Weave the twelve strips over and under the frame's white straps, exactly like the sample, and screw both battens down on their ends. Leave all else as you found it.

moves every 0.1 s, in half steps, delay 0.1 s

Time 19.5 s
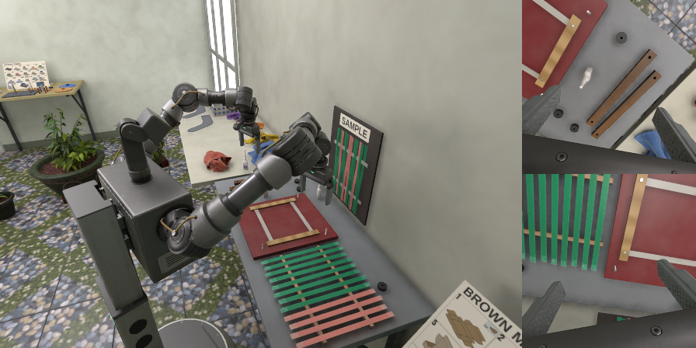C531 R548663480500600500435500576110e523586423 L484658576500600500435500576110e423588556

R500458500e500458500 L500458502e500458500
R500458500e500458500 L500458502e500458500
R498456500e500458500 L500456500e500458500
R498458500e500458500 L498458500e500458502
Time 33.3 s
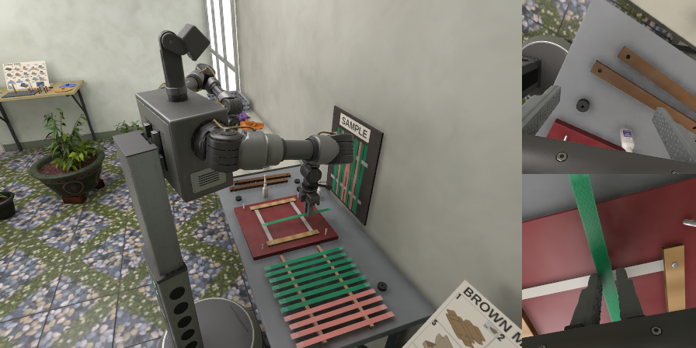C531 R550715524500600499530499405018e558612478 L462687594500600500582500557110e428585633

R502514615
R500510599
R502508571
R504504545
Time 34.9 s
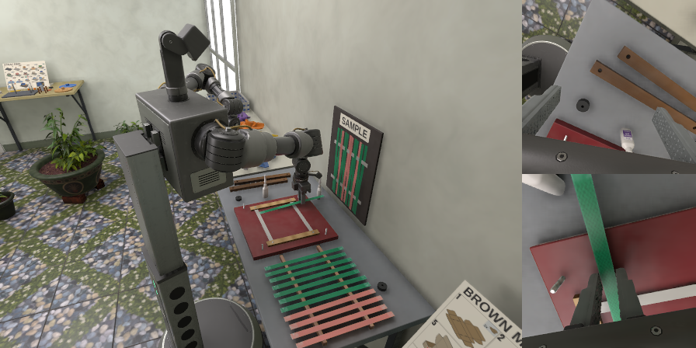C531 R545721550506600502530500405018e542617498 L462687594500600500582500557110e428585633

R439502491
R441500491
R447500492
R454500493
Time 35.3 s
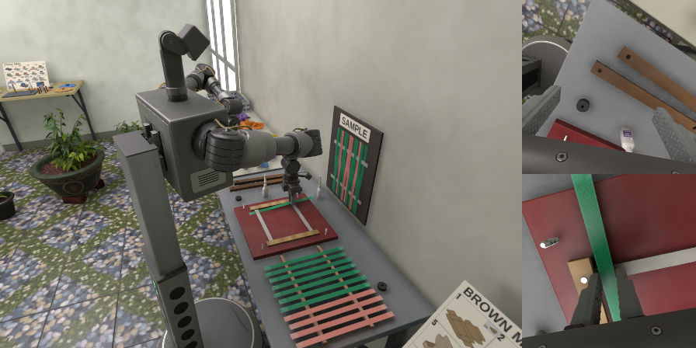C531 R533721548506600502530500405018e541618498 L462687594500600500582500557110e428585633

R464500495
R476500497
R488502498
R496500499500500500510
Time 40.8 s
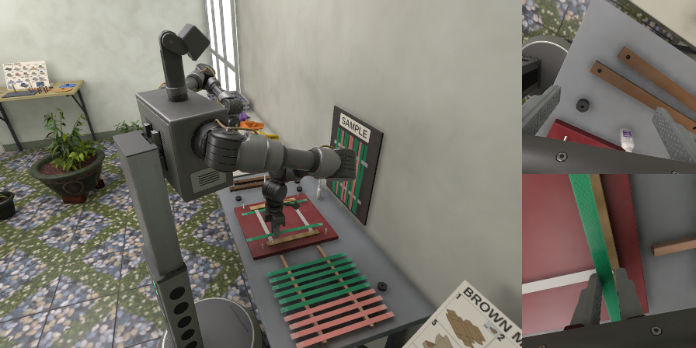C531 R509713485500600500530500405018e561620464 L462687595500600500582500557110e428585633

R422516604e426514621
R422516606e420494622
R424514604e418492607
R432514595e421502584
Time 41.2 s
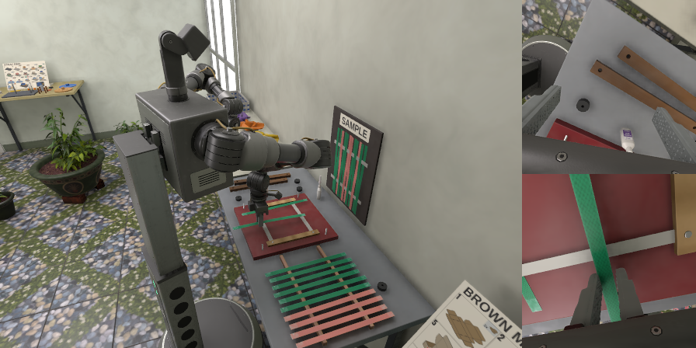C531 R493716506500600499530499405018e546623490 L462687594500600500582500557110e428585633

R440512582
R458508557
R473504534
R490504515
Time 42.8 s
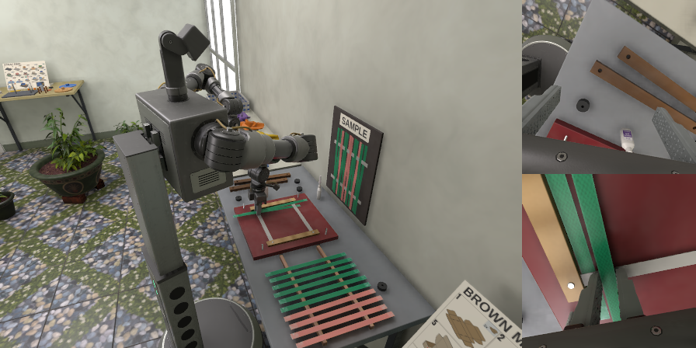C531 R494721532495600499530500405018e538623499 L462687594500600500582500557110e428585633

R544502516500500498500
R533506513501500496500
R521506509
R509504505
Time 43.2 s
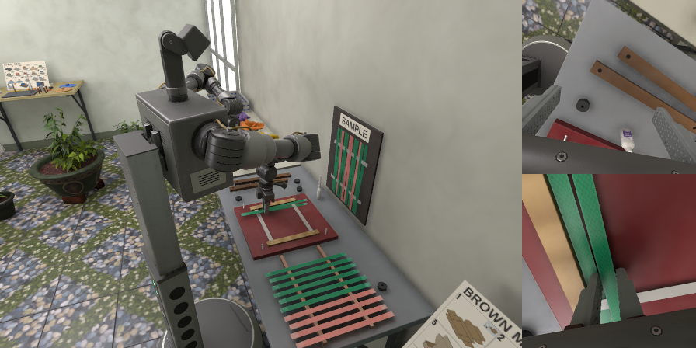C531 R502722535496600499530500405018e540621498 L462687594500600500582500557110e428585633

R504500501500500500503
R500500498
hold
hold
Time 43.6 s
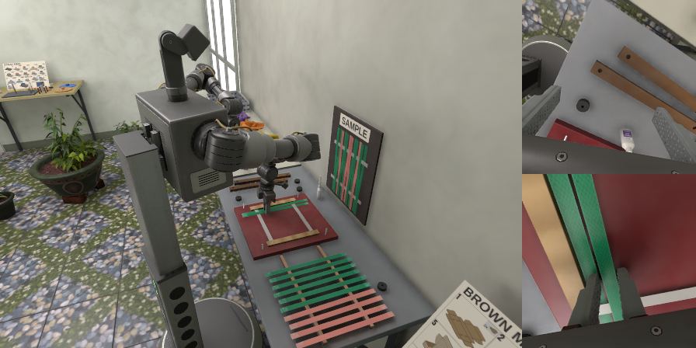C531 R503723535497600499530500405021e540621497 L462687594500600500582500557110e428585633

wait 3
R501488496e504486503
R506478489
R516470470
R528470445
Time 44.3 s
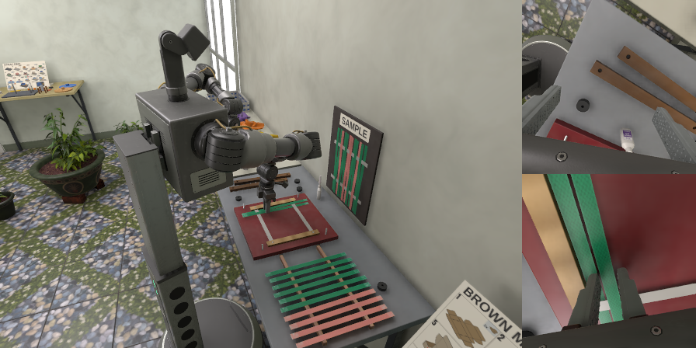C531 R503720534497600499530500405021e541619497 L462687594500600500582500557110e428585633

R542478417502500498500
R553492397
R559500385e565490402
R559502381e559488395
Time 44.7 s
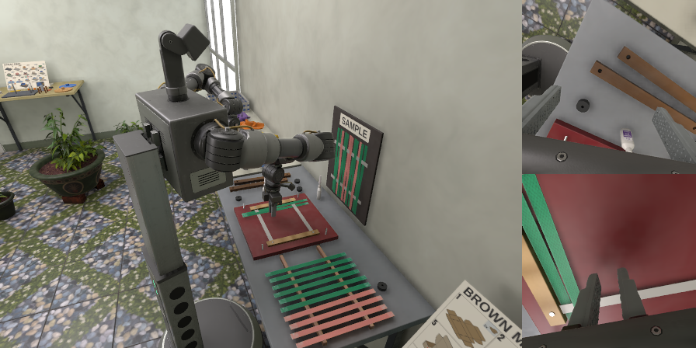C531 R511716519498600500530501405021e553616484 L462687595500600500582500557110e428585633

R559502381
R560504379
R559504381
R560504379498500498500
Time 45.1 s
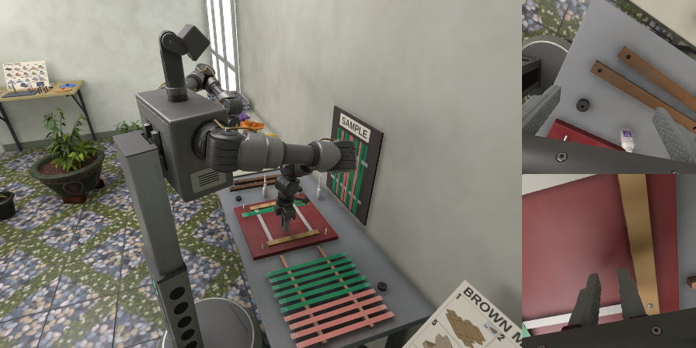C531 R523717494498600500530501405021e564614460 L462687595500600500582500557110e428585633

R561502382e516498347
R562502380e505494337
R560504379500500500500e492484341
R559504381e478484345
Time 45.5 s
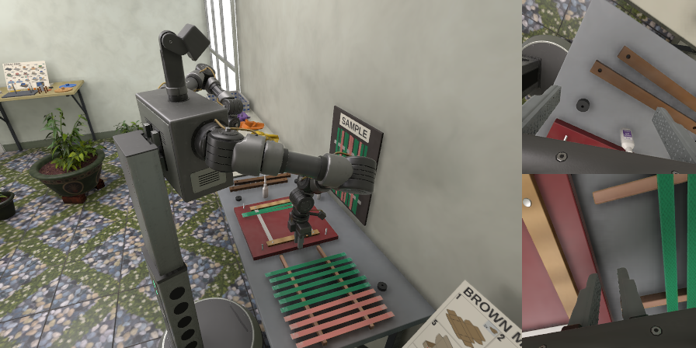C531 R536717469498600499530500405021e568613429 L462687594500600500582500557110e428585633

R561502382e463488347
R562502380500500498500e456480356
R559504381e455472380
R559504381
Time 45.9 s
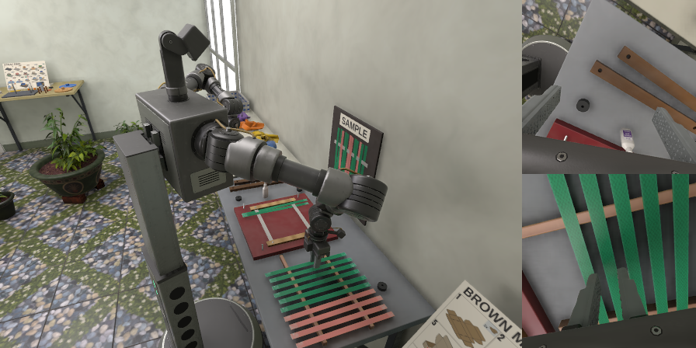C531 R548718444499600500530500405021e561609398 L462687594500600500582500557110e428585633

R559502383
R559502383
R561502382500500498500
R559504383
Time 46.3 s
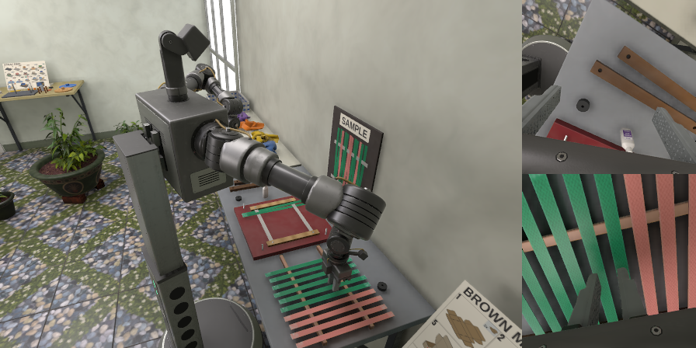C531 R560719420499600500530500405021e550604379 L462687594500600500582500557110e428585633

R556506389
R551508400
R539508429
R525506455
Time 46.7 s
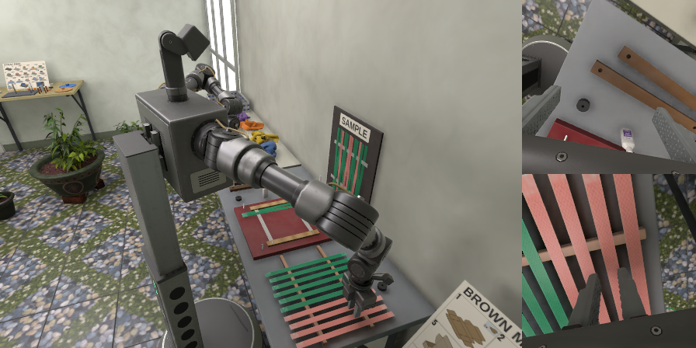C531 R571720397499600501530501405021e544602370 L462687594500600500582500557110e428585633

R511504481
hold
hold
hold
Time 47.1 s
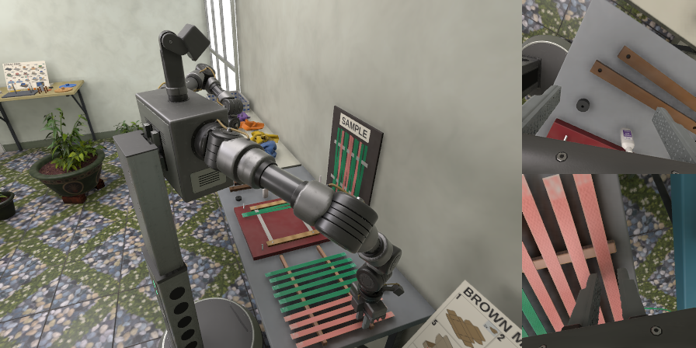C531 R575721391500600500530500405021e543602370 L462687594500600500582500557110e428585633

hold
R500508500
R500516500
R500520502
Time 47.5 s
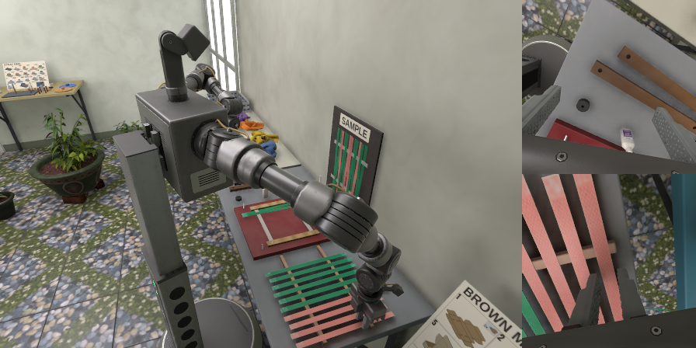C531 R575722391500600500530500405021e543602370 L462687594500600500582500557110e428585633

R500518502
R500512500
R500504500500500498500
hold
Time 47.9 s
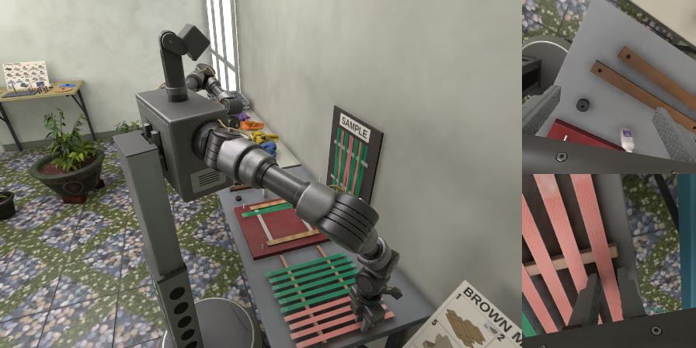C531 R575725391500600500530500405021e545604372 L462687594500600500582500557110e428585633

hold
hold
R500500500500500500497
hold
hold
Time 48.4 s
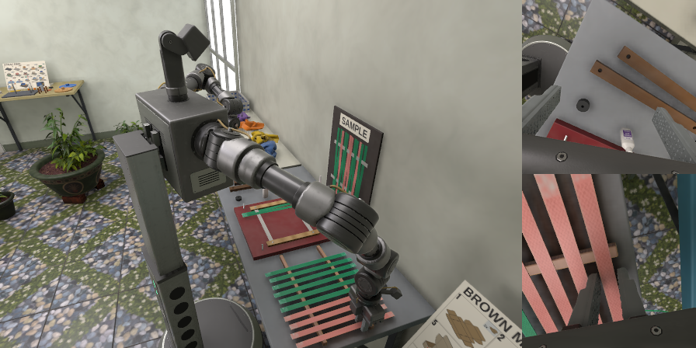C531 R575725391500600500530500405020e544604371 L462687594500600500582500557110e428585633

R500500500500500500497
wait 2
R500498500500500500496
R498500500500500500509
hold
R500500500
hold
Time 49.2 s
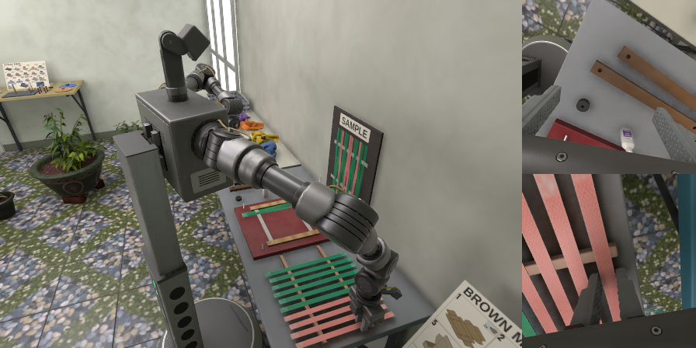C531 R575725391500600500530500405018e544604371 L462687594500600500582500557110e428585633

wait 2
R498488502
R497474506
R497464524
R491460547
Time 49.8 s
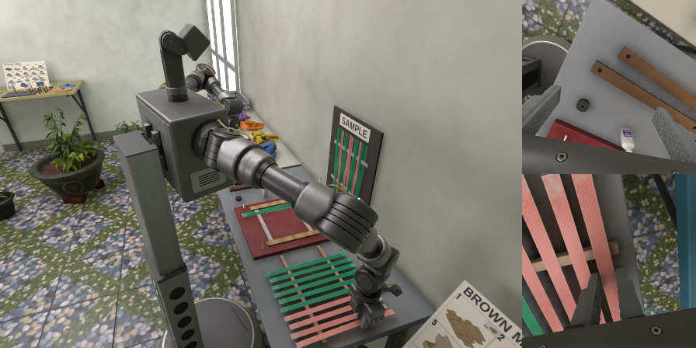C531 R574722392501600500530500405018e544603370 L462687594500600500582500557110e428585633

R489462579
R485468605
R482480623
R480490628
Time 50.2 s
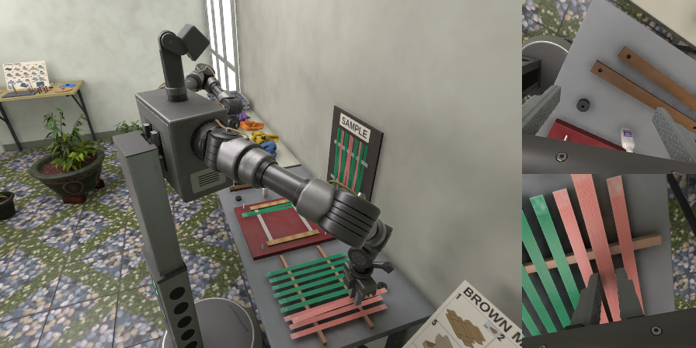C531 R571714413501600500530500405018e548602375 L462687594500600500582500557110e428585633

R479496630e555512579
R480496628
R481494631
R479494630
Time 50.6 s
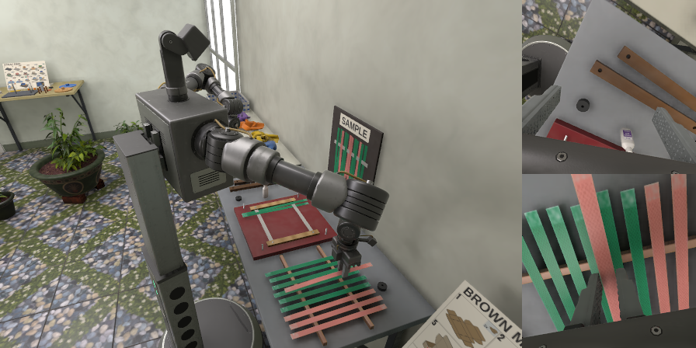C531 R568713436501600500530500405018e556604387 L462687594500600500582500557110e428585633

R479496632
R479496630
R479496632e531510624
R479494630
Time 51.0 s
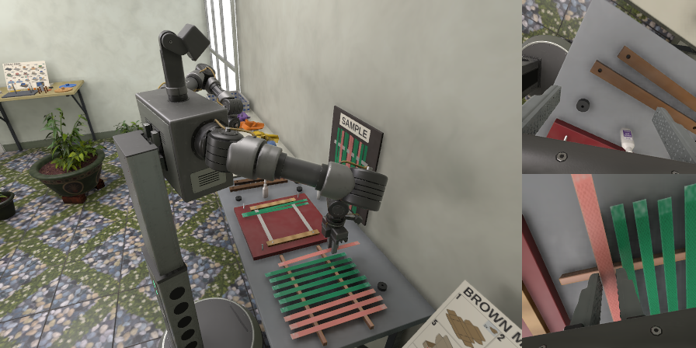C531 R564713463500600500530500405018e565609409 L462687594500600500582500557110e428585633

R479496630
R479498630
R480500628
R479502630
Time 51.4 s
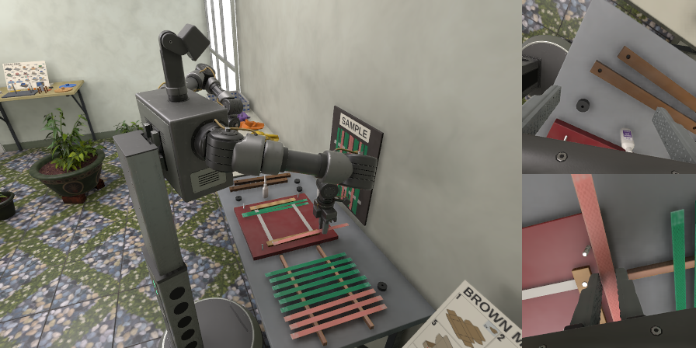C531 R560712490500600500530500405018e568611435 L462687594500600500582500557110e428585633

R480510628
R480516628
R480518628e456514627
R480518626
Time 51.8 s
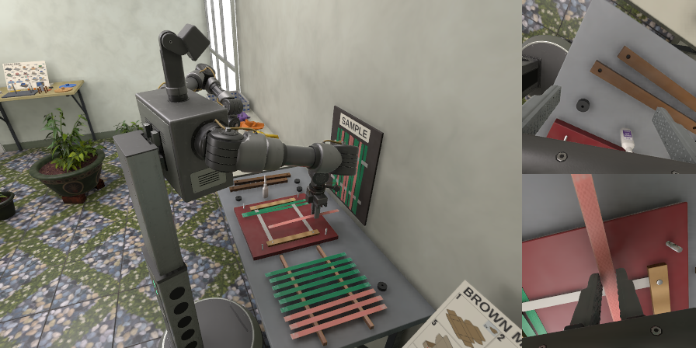C531 R556714517500600500530500405018e563615461 L462687594500600500582500557110e428585633

R481516619
R483514603
R488510573
R494506544
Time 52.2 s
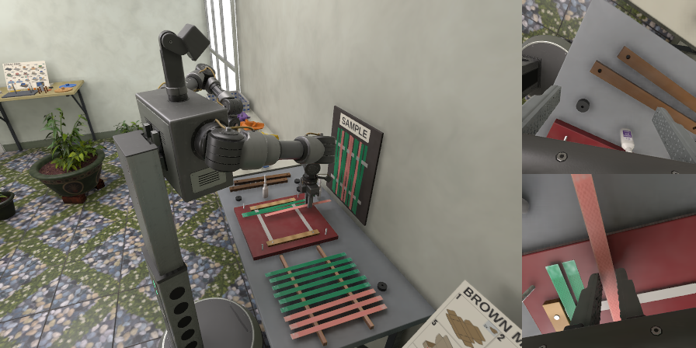C531 R553718540500600500530500405018e551618485 L462687595500600500582500557110e428585633

R499502520
hold
hold
hold
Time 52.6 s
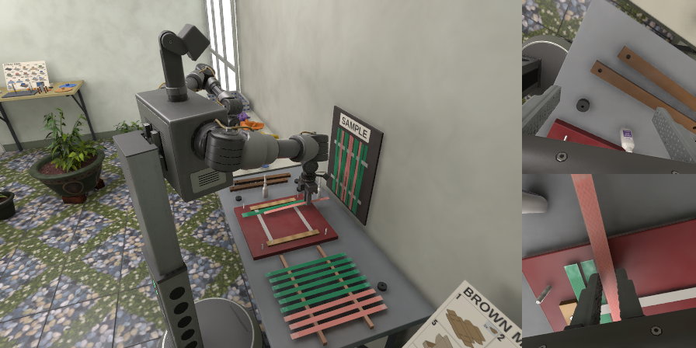C531 R552718544500600500530500405018e547619491 L462687594500600500582500557110e428585633

R498508498501500496500
R494516497503500494500
R479518493503500494500
R465512489501500494500
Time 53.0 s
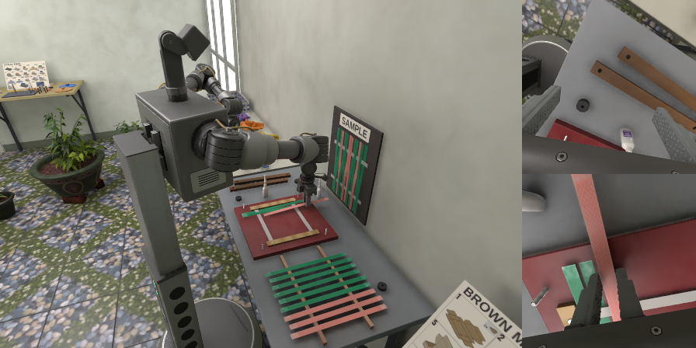C531 R551720544503600501530500405018e547620491 L462687595500600500582500557110e428585633

R451506487
R441502486
R437500485
R439500485
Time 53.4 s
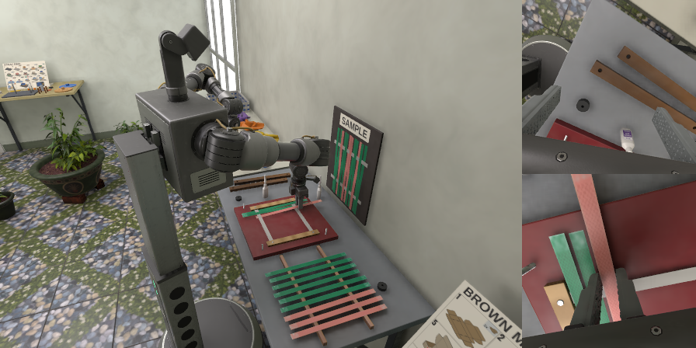C531 R541722541505600501530500405018e548622489 L462687594500600500582500557110e428585633

R445502486500500502500
R453504487
R465506491499500504500
R477506495
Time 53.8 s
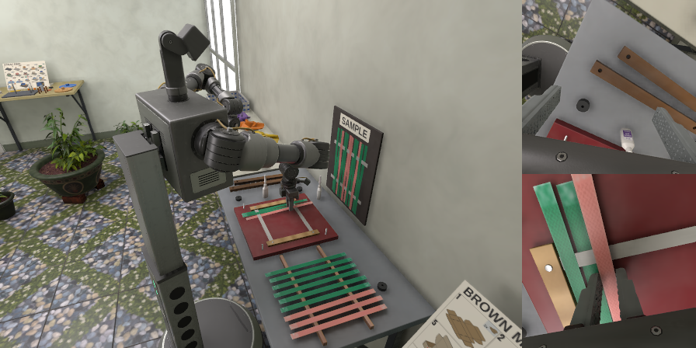C531 R530722539505600501530500405018e547624488 L462687594500600500582500557110e428585633

R488504496
R496502499500500500510
R500500500500500500503
hold
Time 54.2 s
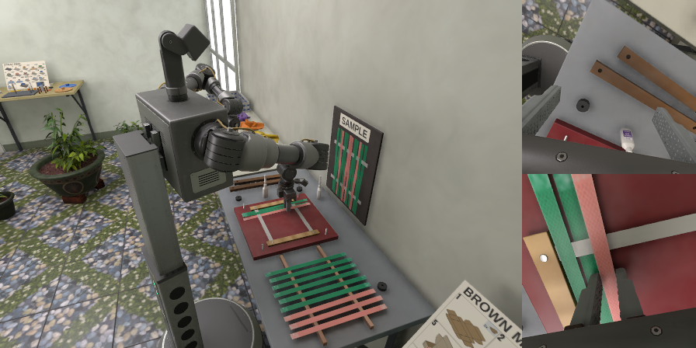C531 R528723538504600501530500405028e547625488 L462687594500600500582500557110e428585633

R500500498500500500497
hold
R500500500
R500500500500500500497
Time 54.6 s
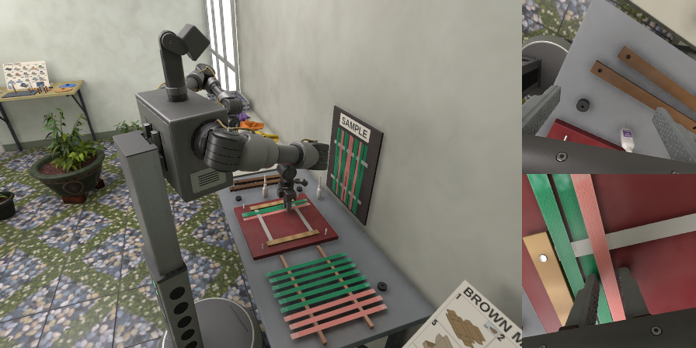C531 R528723538504600501530500405025e547625488 L462687594500600500582500557110e428585633

hold
hold
hold
R501488496
R499476490
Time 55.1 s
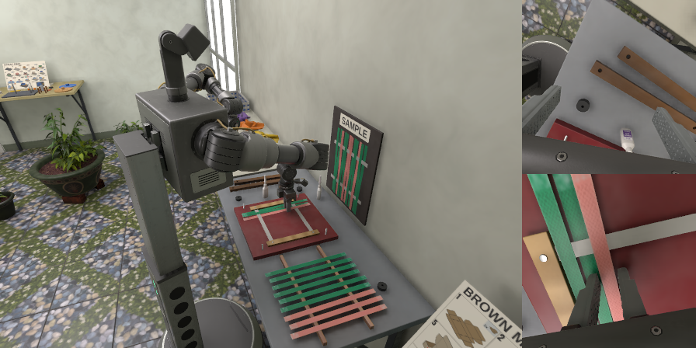C531 R528723538503600501530500405022e547625488 L462687594500600500582500557110e428585633

R501470468
R500470443500500502500e536478461
R503480411
R502490389
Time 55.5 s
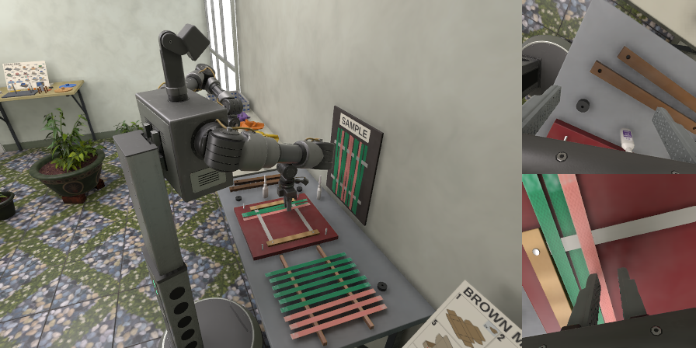C531 R528717532503600501530500405022e551622483 L462687595500600500582500557110e428585633

R502500375
R502504373498500502500
R500508371
R500506371
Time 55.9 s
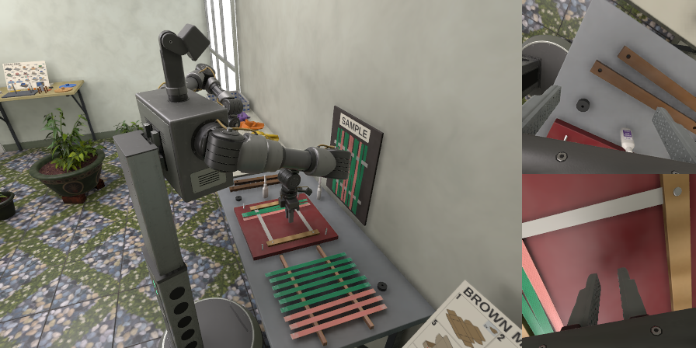C531 R528717505503600501530500405022e562622459 L462687594500600500582500557110e428585633

R501506369500500502500
R503506369e516496377
R501506369499500504500
R502506371
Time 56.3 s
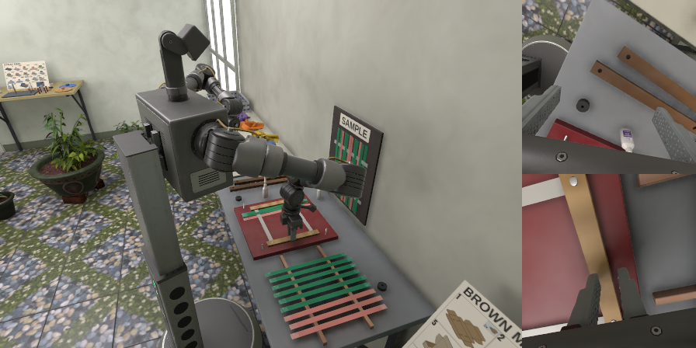C531 R528718481502600501530500405022e565623440 L462687594500600500582500557110e428585633

R501508379498500502500
R501510395
R499508423
R501506454
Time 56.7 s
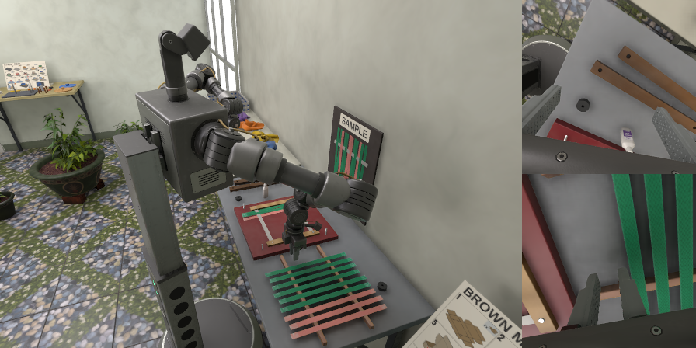C531 R528719456500600500530500405022e562621413 L462687594500600500582500557110e428585633

R499504478
hold
hold
hold
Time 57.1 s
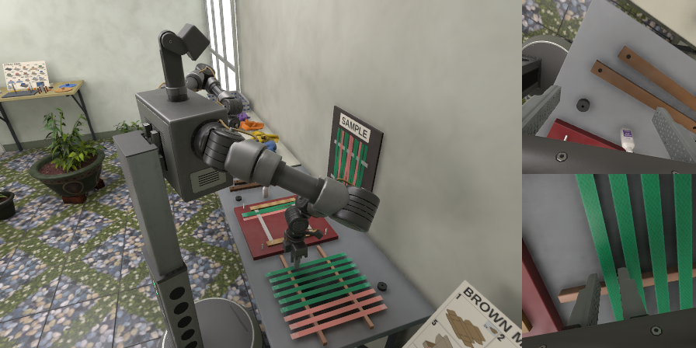C531 R528720450500600500530500405022e560621405 L462687594500600500582500557110e428585633

R502508500
R502518500
R502524502
R502522502
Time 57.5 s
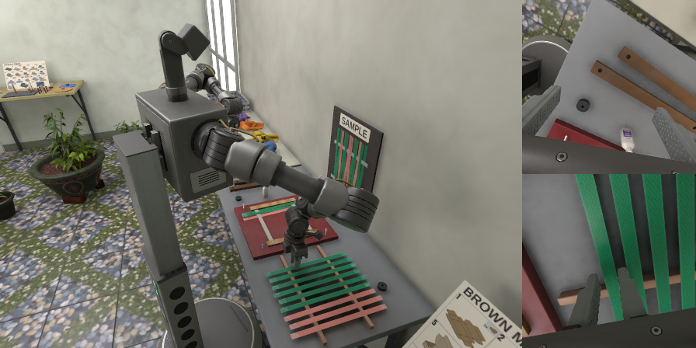C531 R528723450500600500530500405022e560623405 L462687594500600500582500557110e428585633

R500512502
R500504500
hold
hold
R498500500500500500497
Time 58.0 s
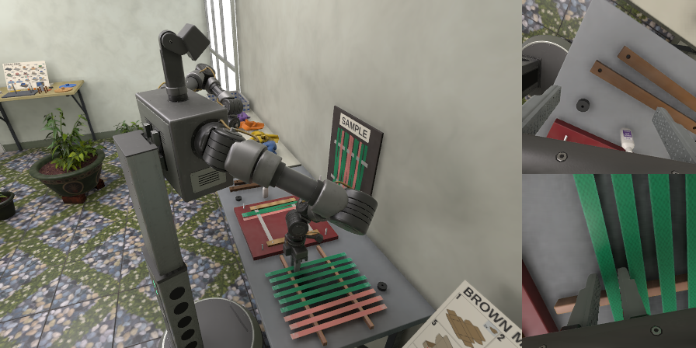C531 R529725450500600500530500405022e559624405 L462687594500600500582500557110e428585633

R500500500500500500496
hold
hold
R500500500500500500497
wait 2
R498500500500500500496
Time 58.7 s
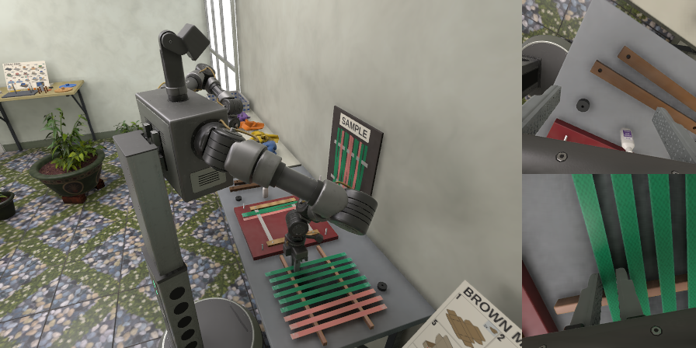C531 R529725450500600500530500405018e559624405 L462687594500600500582500557110e428585633

R498500500500500500509
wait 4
R500488502
R497476506
R487464518e516484531
R475460537e522492560
